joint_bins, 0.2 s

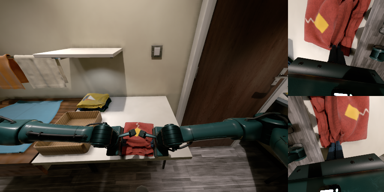R joints 77 36 -99 125 -134 72 3, 407 -54 44, 41 21 -89, 91 1 42, 3. L joints 82 43 -104 127 47 -68 2, 415 96 45, 43 -18 -89, -90 0 -43, 4. Torso joints 337. Base. Head -1 31. Camera 119 -2 508, 85 -2 -52, -2 -100 0

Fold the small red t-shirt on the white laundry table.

127 128 127 129 124 129 130 3 126 128 128 129 125 127 129 4 128 128 128 128 128 128
